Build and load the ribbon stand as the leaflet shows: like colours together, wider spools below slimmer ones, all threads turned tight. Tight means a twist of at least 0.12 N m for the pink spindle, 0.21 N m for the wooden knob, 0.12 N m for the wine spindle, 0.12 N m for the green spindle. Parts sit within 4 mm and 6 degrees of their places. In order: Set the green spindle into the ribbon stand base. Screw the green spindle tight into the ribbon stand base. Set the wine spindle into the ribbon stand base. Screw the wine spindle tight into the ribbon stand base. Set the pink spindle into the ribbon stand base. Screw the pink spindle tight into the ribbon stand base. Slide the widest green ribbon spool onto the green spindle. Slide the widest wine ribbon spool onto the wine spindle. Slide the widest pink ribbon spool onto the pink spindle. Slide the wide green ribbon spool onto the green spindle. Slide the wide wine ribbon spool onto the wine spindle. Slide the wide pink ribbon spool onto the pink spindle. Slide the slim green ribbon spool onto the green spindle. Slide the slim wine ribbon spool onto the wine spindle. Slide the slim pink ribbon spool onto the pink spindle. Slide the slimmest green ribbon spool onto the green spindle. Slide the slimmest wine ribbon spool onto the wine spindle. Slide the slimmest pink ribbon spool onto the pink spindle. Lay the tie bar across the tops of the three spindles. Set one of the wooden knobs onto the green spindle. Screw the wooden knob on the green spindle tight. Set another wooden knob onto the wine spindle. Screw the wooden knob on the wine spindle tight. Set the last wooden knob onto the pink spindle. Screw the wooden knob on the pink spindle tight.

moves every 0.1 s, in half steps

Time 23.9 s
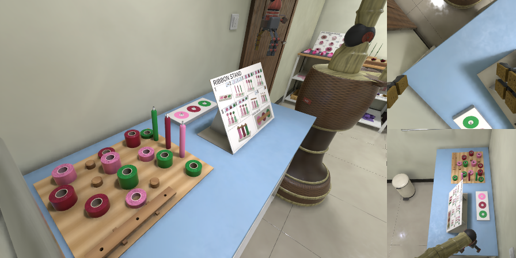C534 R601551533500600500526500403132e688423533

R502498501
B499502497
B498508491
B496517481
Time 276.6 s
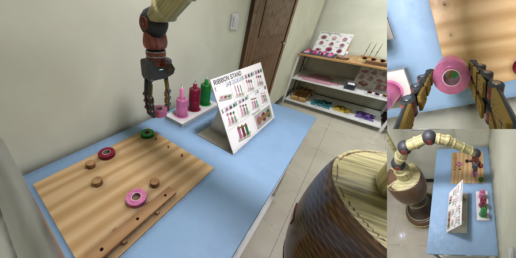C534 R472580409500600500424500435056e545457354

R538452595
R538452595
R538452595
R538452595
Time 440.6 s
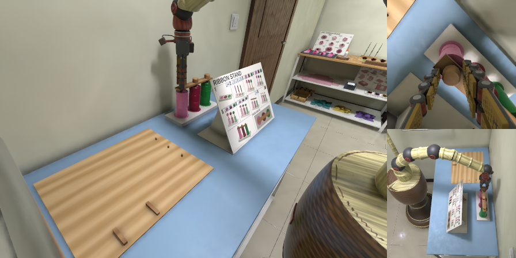C534 R490572456500600500479500598038e553469377

R503496496499374503500
R502496499500374500500
R501496497500374500500
R500496496500374500500
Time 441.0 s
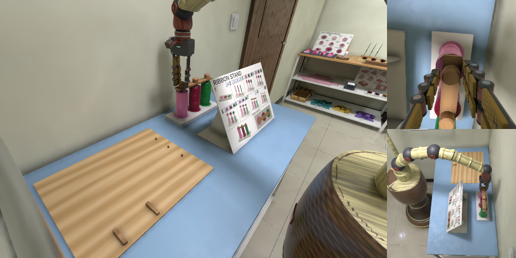C534 R490572456500600500411500545038e553468377

R503496496500374500500
R503496496500372500500
R501496497500372500500
R501496497500374500500
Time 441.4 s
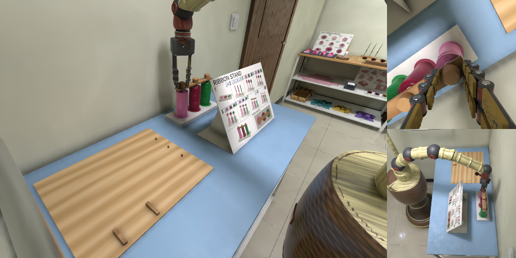C534 R490572456500600500409500458038e553468377

R501496497500374500500
R501496497500374500500
R501496497500374500500
R501496497500374500500
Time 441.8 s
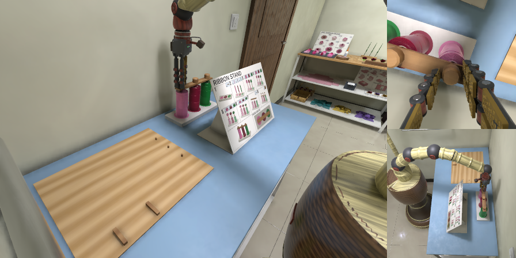C534 R490572456500600500475500403038e553469377

R501496497500374500500
R501496497501374502500
R503496496501374502500
R503496496500374500500
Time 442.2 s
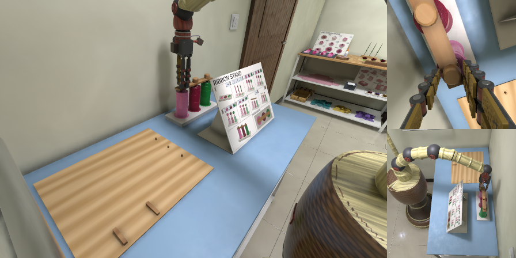C534 R490572456500600500560500420038e553468377

R501496497500374500500
R500496496500374500500
R501496497500374500483
R503496496500374500500
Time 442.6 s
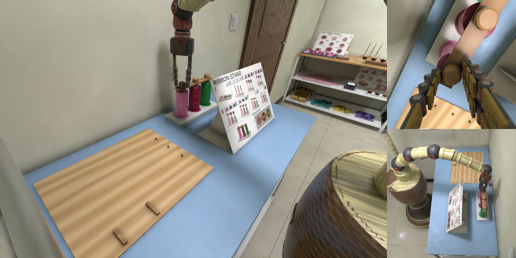C534 R490572456500600500600500497038e553469377

R501496497500382500500
R501496497500422500500
hold
hold
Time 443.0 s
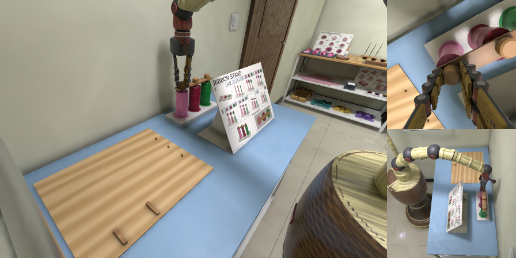C534 R490572456501600500591499541029e553469377

hold
hold
hold
R500496496501550502490
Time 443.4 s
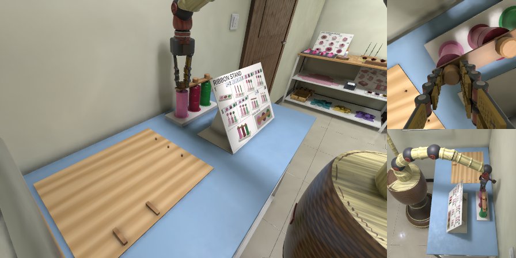C534 R490572456501600500592500539028e553469377

R500496496501598502500
R500496496500624500500
R500496496500626500500
R500496496500628500500
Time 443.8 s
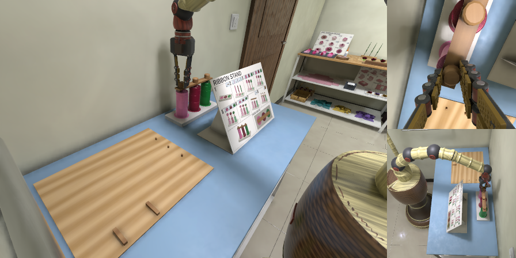C534 R490572456500600500590500456028e553469377

R500496496500628500500
R500496496500628500500
R500496496500628500500
R500496496500626500500
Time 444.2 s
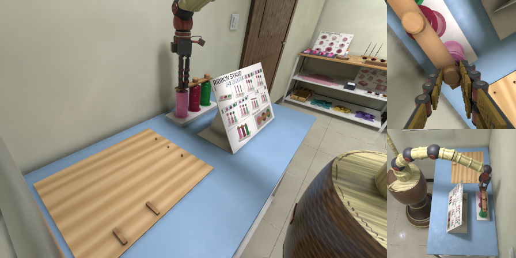C534 R490572456500600500521500402028e553468377

R500496496500626500500
R500496496500628500500
R500496496500628500500
R500496496500628500500
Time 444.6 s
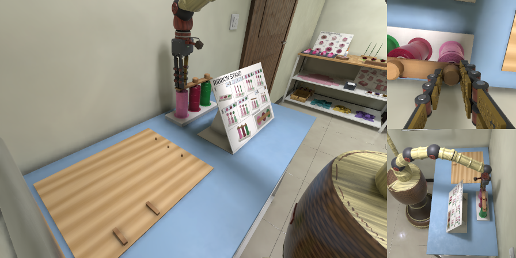C534 R490572456500600500437500422028e553468377

R498496496500626500500
R498494496500626500500
R500494496500628500500
R501494497500628500500
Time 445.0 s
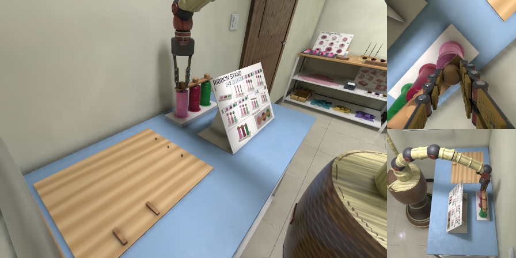C534 R490572456500600500400500500028e553468377

R501494497500628500500
R501494497500626500500
R501494497500626500500
R501494497500626500500
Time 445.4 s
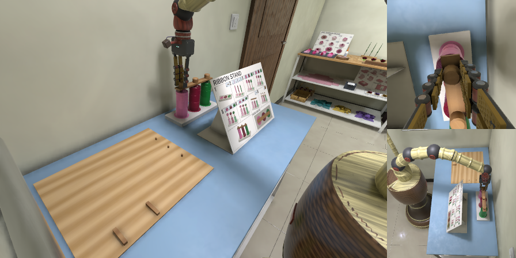C534 R490572456500600500438500578028e553468377

R501494497500628500500
R500494496500628500500
R500494496500626500510
R500494496499626498500
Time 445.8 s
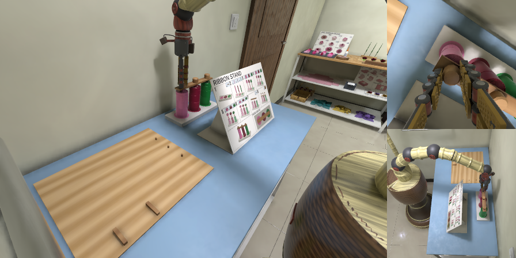C534 R490572456500600500522500598028e553468377

R501494497499618498500
R501494497500576500500
R501494497500532500500
hold
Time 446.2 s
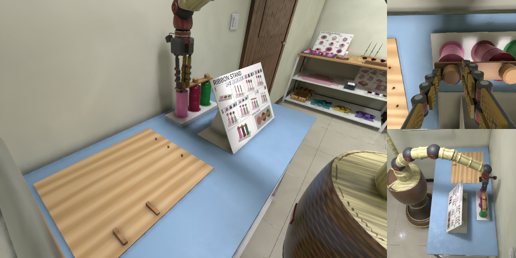C534 R490571456500600500563500577038e553468377

hold
hold
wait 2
R502496495
R502496495500490500500
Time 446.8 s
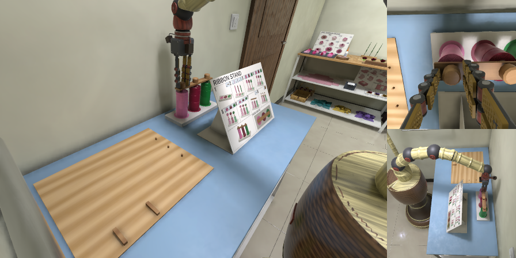C534 R490572456500600500563500578038e553469377

R501496497500450500500
R501496497500406500500
R501496497500380500500
R503496496501374502500
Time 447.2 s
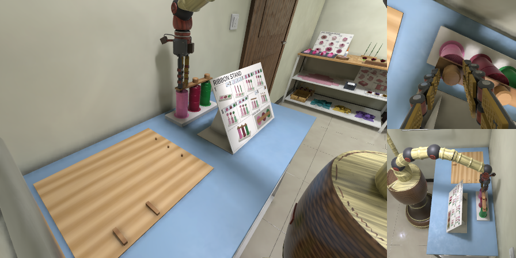C534 R490572456500600500513500599038e553469377

R503496496501372502500
R503496496500374500500
R501496497500374500500
R499496498500374500500
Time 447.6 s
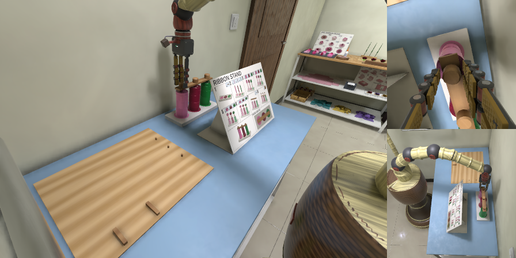C534 R490572456500600500431500572038e553468377

R501496497500374500500
R503496496500374500500
R503496496500374500500
R501496497500374500500
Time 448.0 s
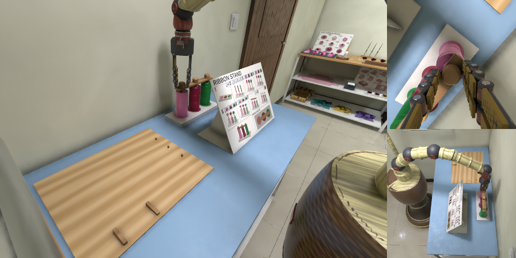C534 R490572456500600500400500491038e553468377

R501496497500374500500
R501496497500374500500
R501496497500374500500
R501496497500372500500
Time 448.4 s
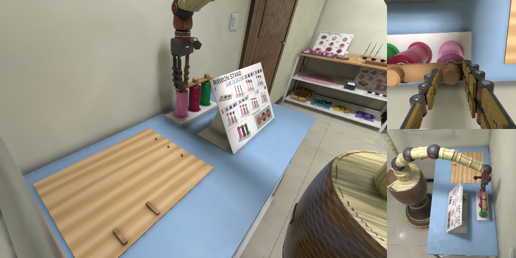C534 R490572456500600500444500417038e553468377

R500496496500372500500
R501496497500374500500
R503496496500374500500
R503496496500374500500
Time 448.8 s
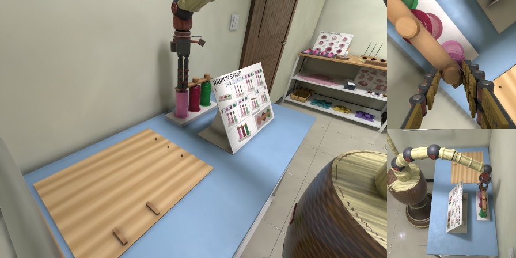C534 R490572456500600500531500405038e553469377

R501496497500374500500
R501496497501374502500
R501496497501374502500
R503496496500374500483
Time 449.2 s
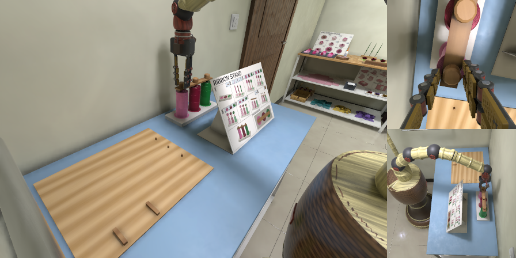C534 R490572456500600500593500464038e553468377

R500496496500374500500
R500496496500382500500
R501496497500424500500
R503496496500468500500
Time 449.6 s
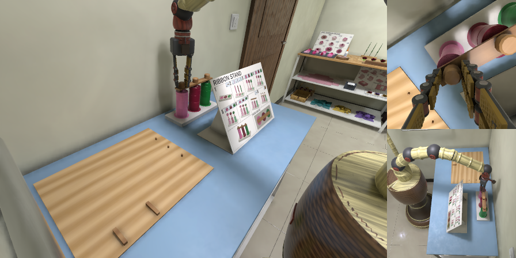C534 R490572456500600500592500539030e553468377

hold
hold
hold
R501496497500502500490
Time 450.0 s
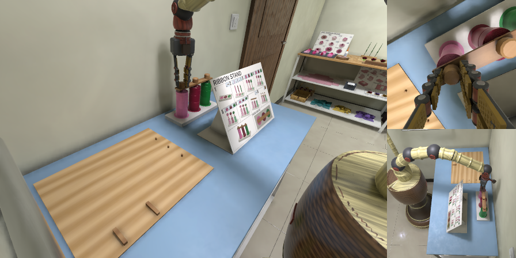C534 R490572456500600500591500541028e553468377

hold
hold
R501496497500550500500
R501496497500600500500
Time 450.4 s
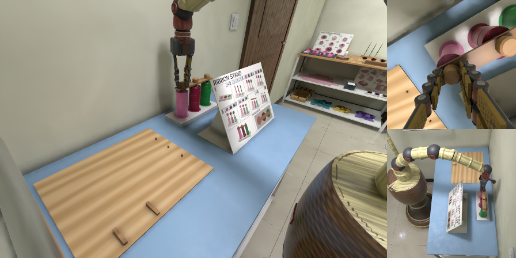C534 R490572456500600500595500530028e553469377

R501496497500624500500
R500496496500624500500
R500496496502626499500
R500496496500626500500
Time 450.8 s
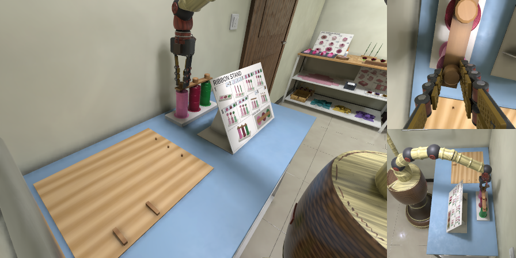C534 R490572456500600500584500446028e553468377

R500496496500626500500
R500496496500626500500
R500496496499628498500
R500496496500628500500
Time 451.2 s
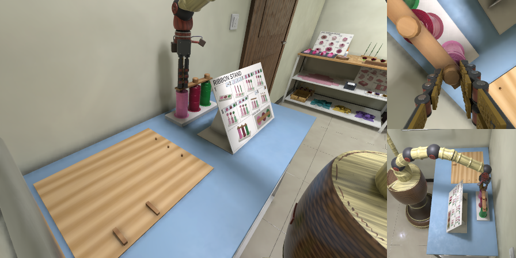C534 R490572456500600500510500401028e553468377

R500496496500626500500
R500496496498626501500
R500496496498626501500
R500496496498628501500
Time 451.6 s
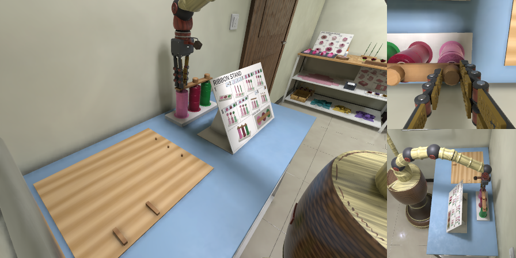C534 R490572456500600500429500429028e553468377

R498496496500630500500
R499496498502630499500
R499494498502630499500
R500494496501630502500
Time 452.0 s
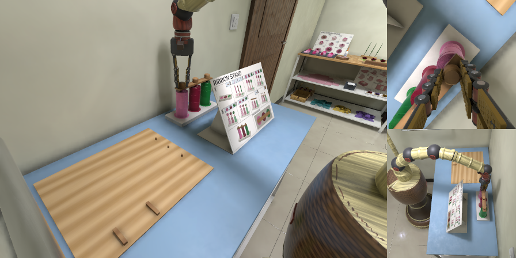C534 R490572456501600500401501511029e552469377

R498494496501628502500
R501496497501628502500
R500496496500630500500
R499496498502630499500
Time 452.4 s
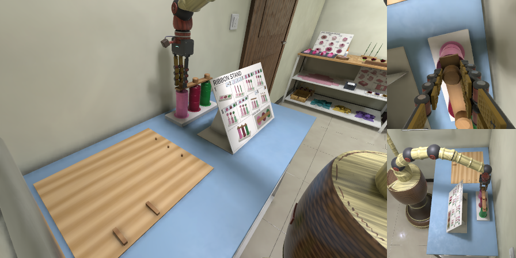C534 R490572455500600499446501584029e552469377

R502496499503630501500
R504496498501628502500
R501496497500630500500
R499496498500622500500
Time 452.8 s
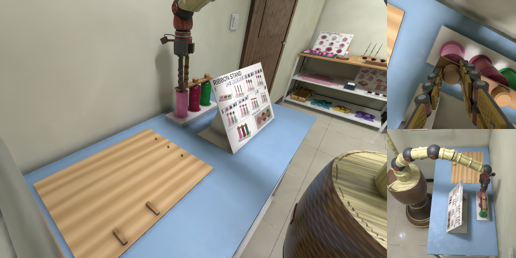C534 R490572456500600499532501595028e553469378

R501496497502578499500
R503496494502534499500
hold
hold
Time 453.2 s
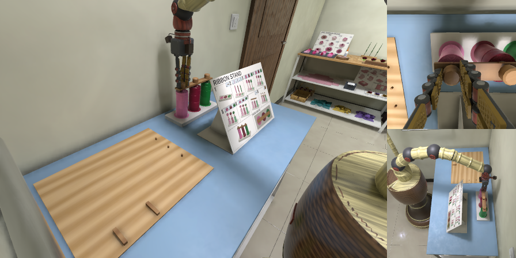C534 R490572456500600500562500578028e553468377

R502496495498502501516
hold
hold
hold
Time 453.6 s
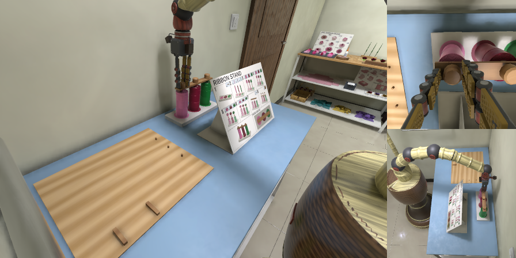C534 R490572455500600500562500578039e553468377

hold
R502496499
hold
hold
hold
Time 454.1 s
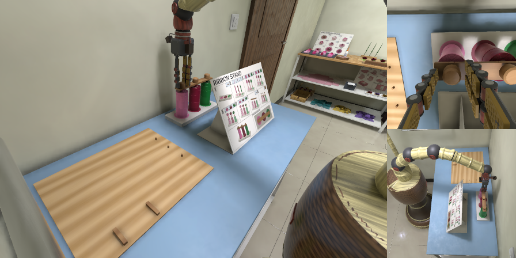C534 R490572456500600499563501578044e553469377

hold
R501474497502500499526
R502450495
R507418487
R520404473
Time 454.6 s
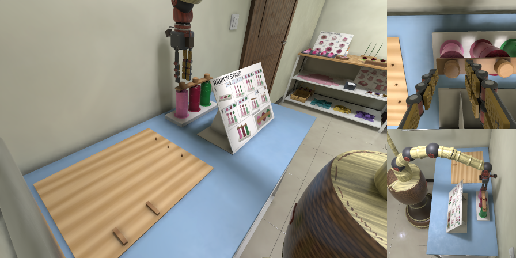C534 R491564455500600500563500578045e554464375

R536408453
R553430434
R556458431
R545474441
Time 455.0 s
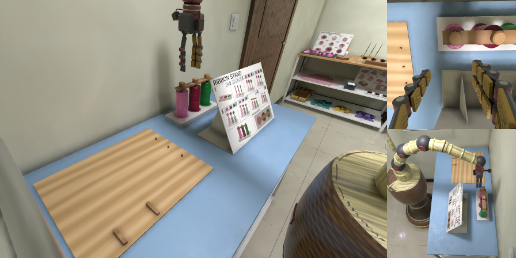C534 R500549444500600501563499578071e563448365

R532488458
R520494473
hold
hold
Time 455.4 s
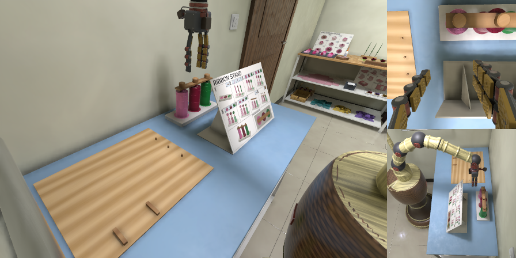C534 R504548438500600500563500578070e566443360

R503496496
R503496496
hold
hold
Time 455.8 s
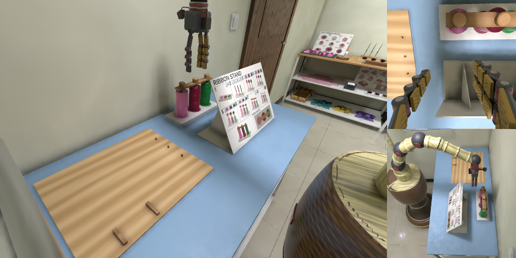C534 R504548438500600500563500578070e566443360

hold
R502494499
hold
hold
hold
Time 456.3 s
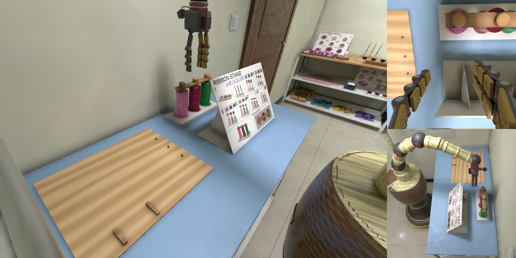C534 R504547438500600500563500578070e566443360

hold
hold
hold
hold
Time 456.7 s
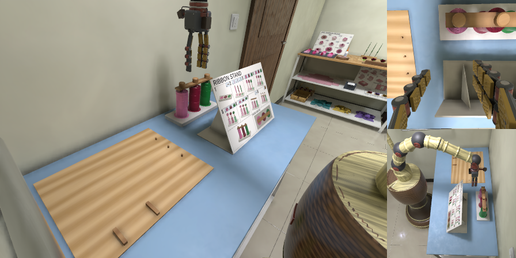C534 R504548438500600500563500578070e566443360

hold
hold
hold
hold
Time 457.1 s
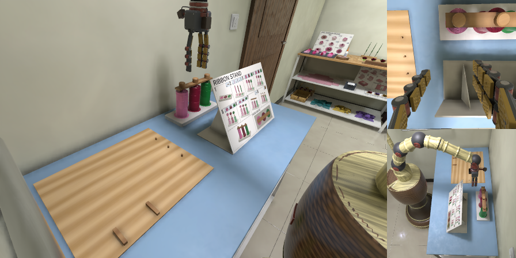C534 R504548438500600500563500578070e566443360

done
